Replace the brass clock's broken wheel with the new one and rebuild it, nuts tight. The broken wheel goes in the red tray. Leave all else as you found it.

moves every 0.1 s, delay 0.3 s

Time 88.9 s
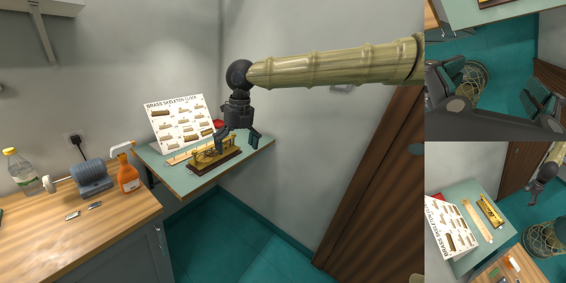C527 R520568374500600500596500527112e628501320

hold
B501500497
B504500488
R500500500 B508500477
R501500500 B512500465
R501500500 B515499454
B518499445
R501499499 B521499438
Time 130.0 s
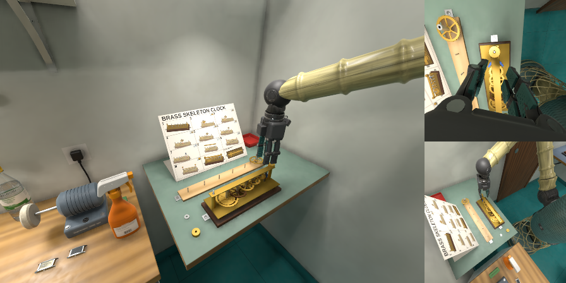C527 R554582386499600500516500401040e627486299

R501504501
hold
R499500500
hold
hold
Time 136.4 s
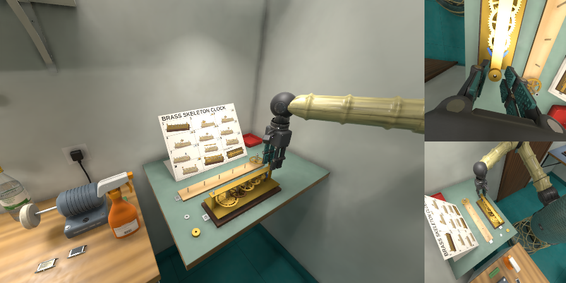C527 R560592390499600501469499595033e653529314

R499499500500551500500
R500499499499551500500e494485496
R499499499500552500500
R499500500500553500500e492483495
R499499500500553500500
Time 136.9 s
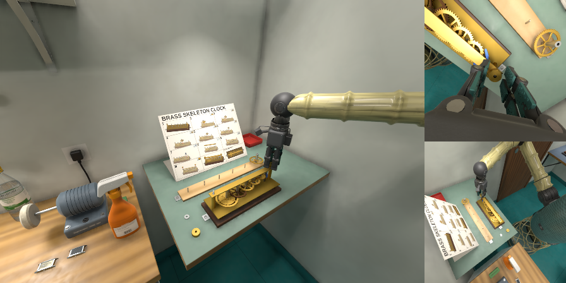C527 R560592390499600501561500579033e651522312

R500499500500553500500e490480494
R500499500500554500500
R500500499500555500500e486477493
R499499500500555500500
R499499499500555500500e481473492
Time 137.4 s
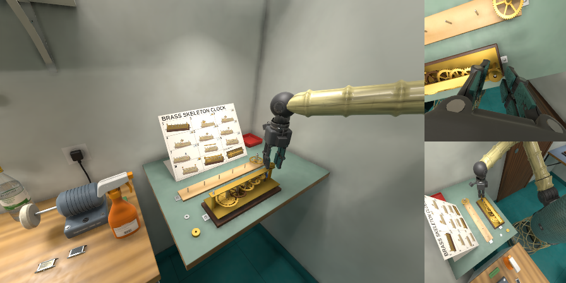C527 R560592390499600501600501491033e646512309

R499498500500556500500
R499499500500558500500e474468492
R499499500500553500482
R500500499500532500500e484483495
hold
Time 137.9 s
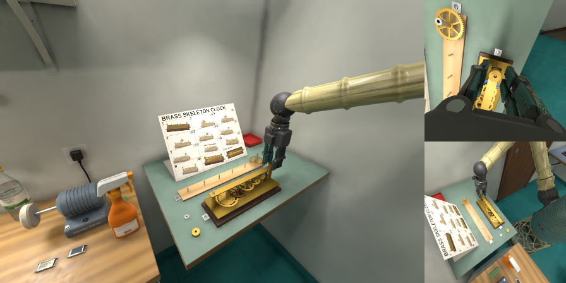C527 R560592390500600501542501409033e636497305

R500499500500501500500
hold
hold
R500500500500475500500e515515504
R500500500500450500500e527529507
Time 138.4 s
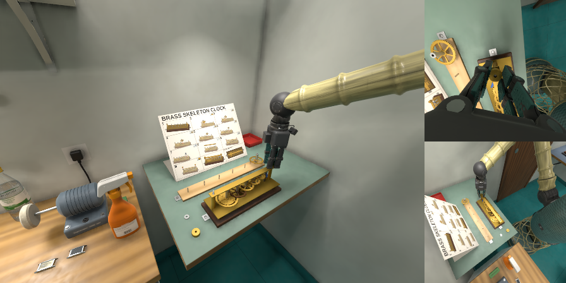C527 R560592390500600501504501400023e628489303

R500500500500442500500e529534509
R499500500500443500500
R499500500500444500500e523531508
R499500500500445500500
R500500500500446501500e518528507
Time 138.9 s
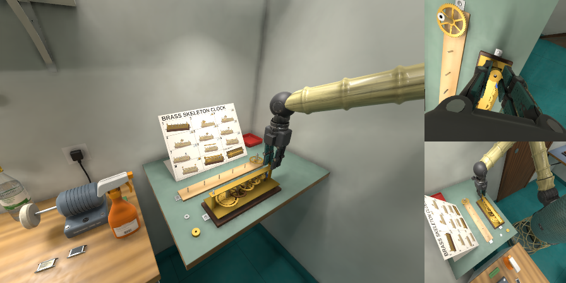C527 R560592390500600501566500425023e637498305

R500500500500445501500e516527507
R500500500500446500500e514525507
R499500500500445500500
R499500500500446500500e509520506
R499500500500448500500
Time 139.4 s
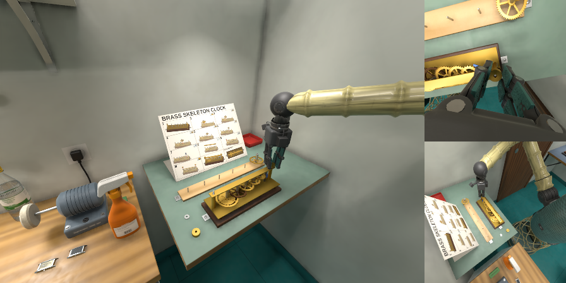C527 R560592390500600501598500518023e647513309

R500500500500448500500e507517505
R500500500500448500500
R500500500500448500500e505515505
R499500500500448500500
R499500500500448500500
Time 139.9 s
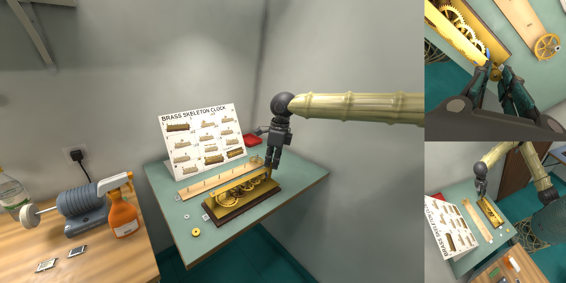C527 R560592390499600501548500588023e651523312

R499500500500448500500e504512504
R500500500500448500500
R500500500500449500500
R500500500500449500500e502511504
R499500500500448500500
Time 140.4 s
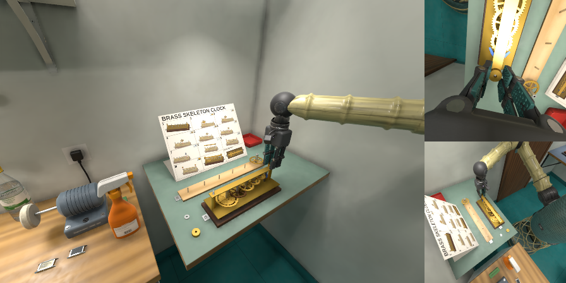C527 R560592390499600500454499589023e654530314

R499500500500448500500
R500500500500448500500e502509503
R500500500500460500510
R500500500500481500500
hold
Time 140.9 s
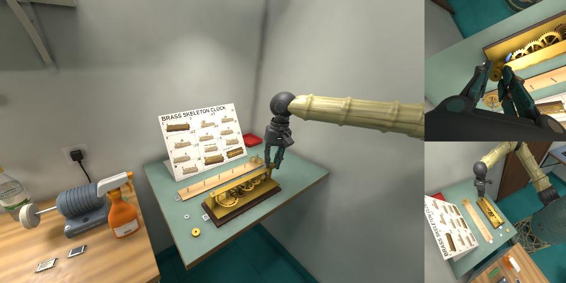C527 R560592390500600500400500502023e655534316

hold
R499499499500512500500
R499499499500532500500
R499500500500546500500e498493498
R499499500500552500500
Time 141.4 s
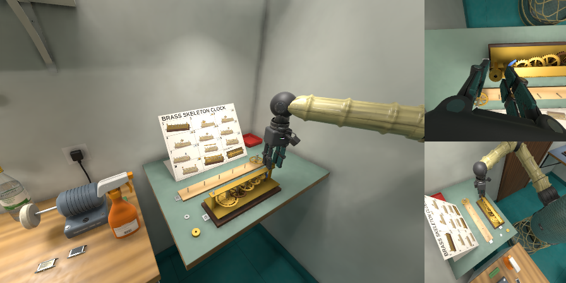C527 R560592390500600500402500478033e655536316

R500499499500552500500e498493498
R500499499500552499500
R499500500500551500500
R498499500500552500500e497491497
R499499499500552500500
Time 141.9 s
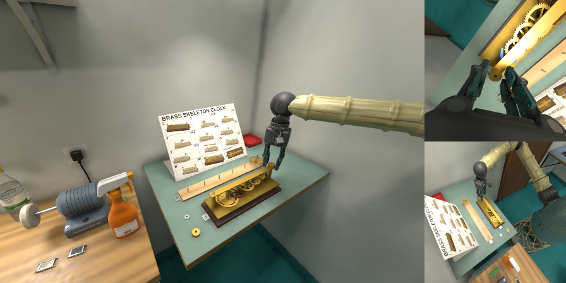C527 R560592390499600500420499561033e654533315

R500500500500551500500
R500499500500551500500e496489497
R499499500500552500500
R499500500500552500500e496488496
R499499499500552500500
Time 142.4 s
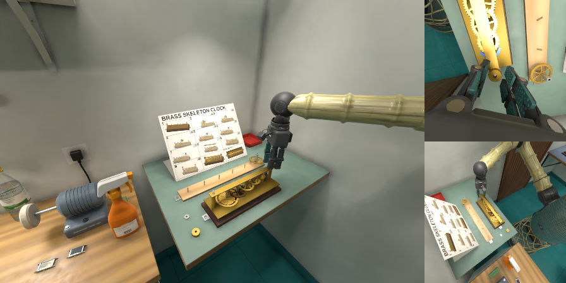C527 R560592390499600500495500600033e653527313

R500499499500552500500e493484495
R500499500500553500500
R499500500500554500500e491482495
R499499500500555500500
R500499499500554500500e489479494
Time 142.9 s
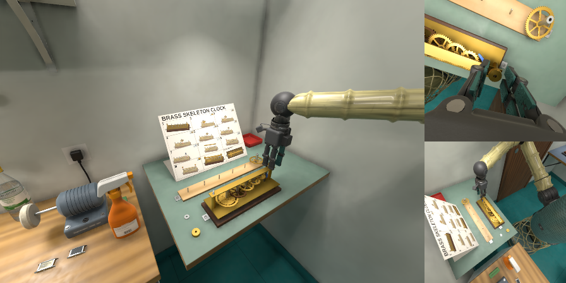C527 R560592390499600501586500552033e650519311

R499499499500554500500
R499500500500553500500e484476494
R499499500500555500500
R500499499500556500500e479472492
R499498499500557500500e477471492
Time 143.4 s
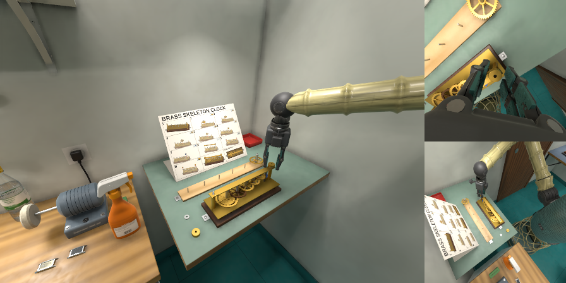C527 R560592390500600501589501454033e644508308

R499499500500554500482
R500499500500535500500e482480494
R499499500500513500500
R500500500
hold
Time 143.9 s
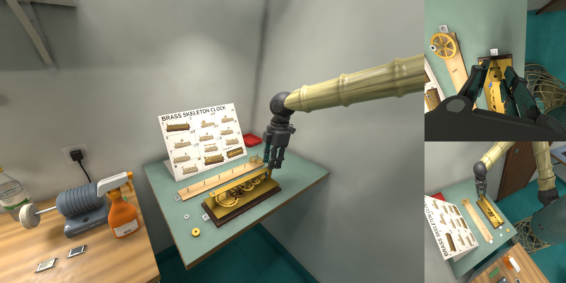C527 R560592390500600501509501400026e631492303

hold
R500500500500476500500e514514504
R499500500500452500500e526528507
R500500500500444500500e528533508
R500500500500444501500
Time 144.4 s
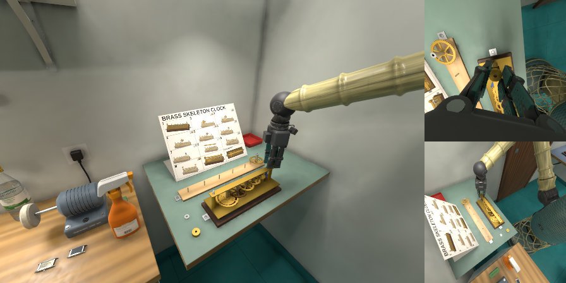C527 R560592390500600500508500400023e630490303

R499500500500443501500e523531508
R499500500500444500500e520530509
R499500500500446500500
R499500500500446500500e515525506
R499500500500446501500
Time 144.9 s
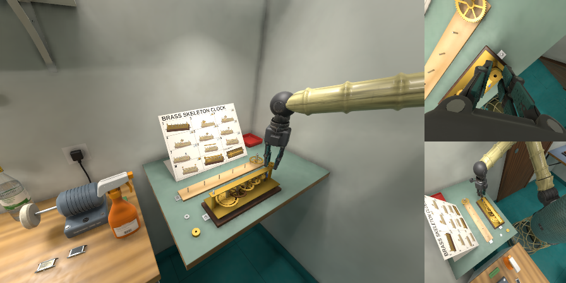C527 R560592390500600501590500456023e642505307

R500500500500446501500e511522506
R499500500500446500500
R499500500500447500500e508519506
R499500500500448500500
R500500500500449501500
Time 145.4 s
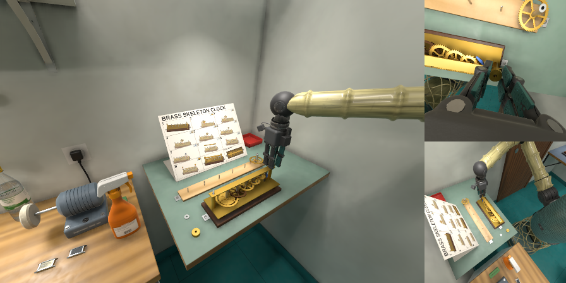C527 R560592390500600500585500553023e649518311

R499500500500449501500e506515504
R499500500500448500500
R499500500500448500500
R499500500500449500500e504513504
R499500500500449500500
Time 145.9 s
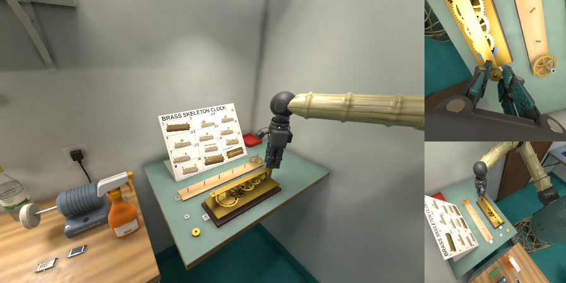C527 R560591390500600500503500600023e652526313

R500500500500448500500
R500500500500448500500
R500500500500448500500e503511503
R499500500500448500500
R499500500500449500500
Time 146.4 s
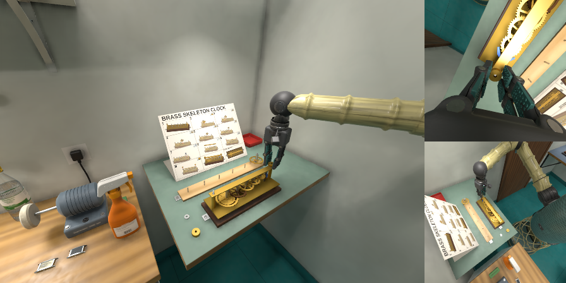C527 R560591390500600500419500559023e654531315

R499500500500458500510
R500500500500478500500
hold
hold
R499500499500510500500e500502501
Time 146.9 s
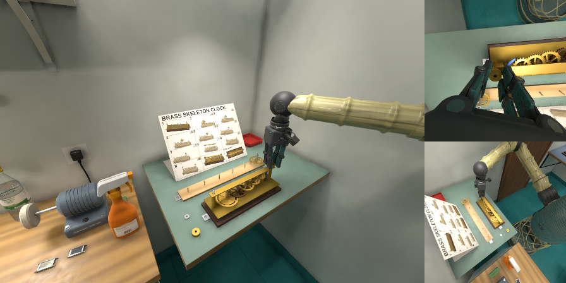C527 R560591390500600501403500477029e655535316

R499500499500530500500
R499500500500546500500
R499499500500552500500e498492498
R499499499500552500500
R500500499500552500500
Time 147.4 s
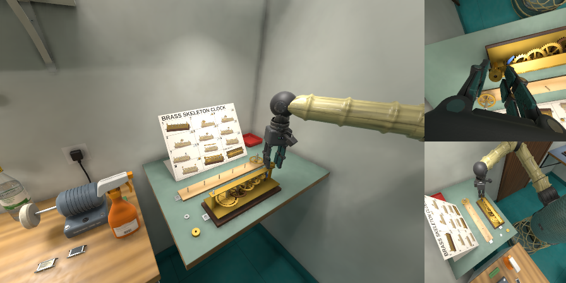C527 R560591390500600501400500495033e655536316

R500499500500552500500e498492497
R499499500500551500500
R499500500500551500500
R499499500500551500500e497490497
R499499499500552500500
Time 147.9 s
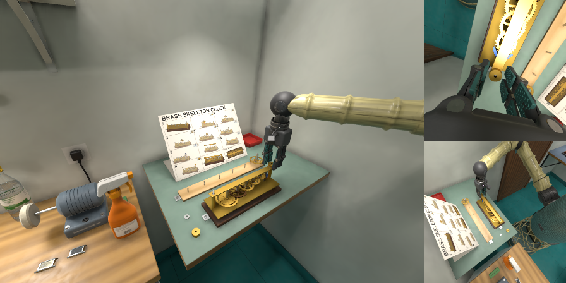C527 R560591390500600500440500580033e654531315

R500499500500552500500
R500499500500551500500e496487496
R499499499500551500500
R499500499500552500500e494486496
R499499500500553500500
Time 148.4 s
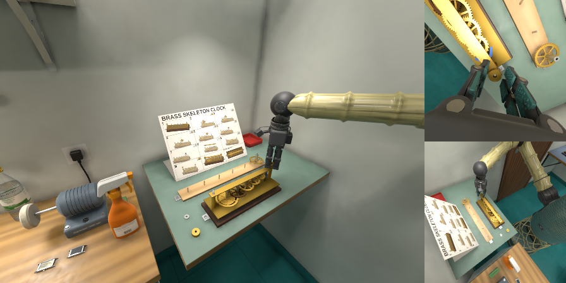C527 R560592390499600500532500595033e652524313

R499499500500553500500e492483495
R500499500500554500500
R500500499500554500500e489479494
R499499499500554500500e488478493
R499499499500555500500
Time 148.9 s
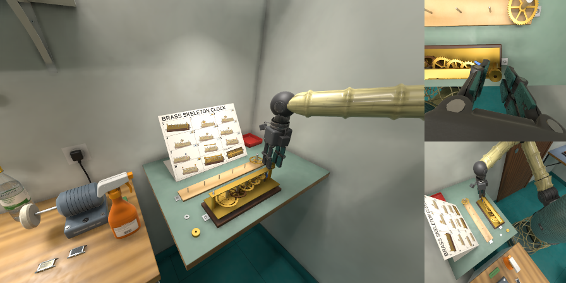C527 R560592390499600501599501515033e648516310

R499499500500555500500e482474493
R499499500500556500500
R500500500500555500500e478471492
R500499500500555500481e476471492
R499499500500537500500
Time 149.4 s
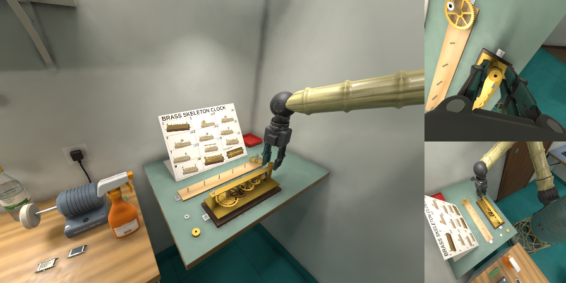C527 R560592390500600501564501423033e641503306

R500499500500515500500
R500500500
hold
hold
R500500500500476500500e514516504
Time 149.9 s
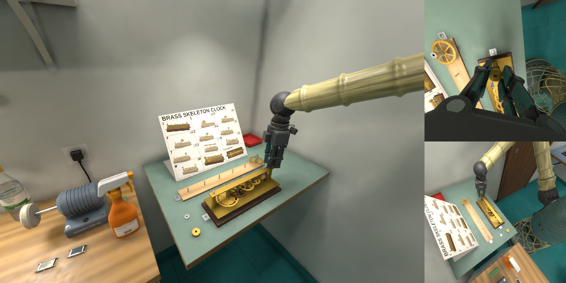C527 R560592390500600501504501400024e631491303

R500500500500452500500e525529508
R500500500500444500500e527532509
R500500500500442500500e525532509
R499500500500443500500e521531509
R499500500500444500500
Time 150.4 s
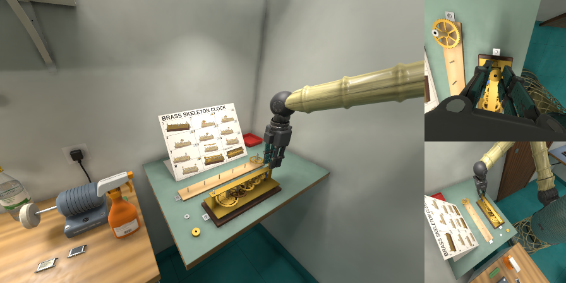C527 R560591390500600501546501411023e636497304

R500500500500445500500e515526507
R500500500500445500500
R500500500500445500500e512523507
R499500500500447500500
R499500500500446500500e509520506
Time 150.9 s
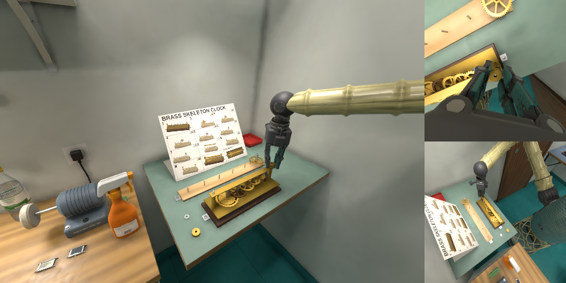C527 R560591390500600501600500496023e646512309

R499500500500447500500
R499500500500447500500e506516505
R499500500500449500500
R499500500500449500500e505514505
R499500500500448500500
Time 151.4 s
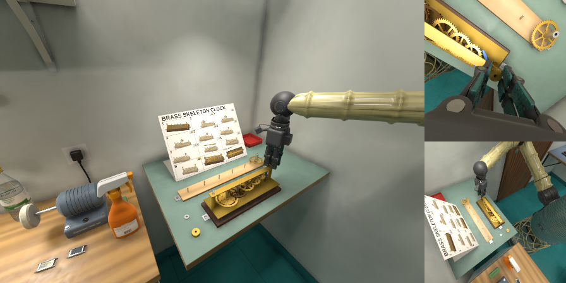C527 R560591390499600501557500582023e651522312

R499500500500448500500
R499500500500449500500e503512504
R499500500500449500500
R499500500500448500500
R499500500500449500500e502510504
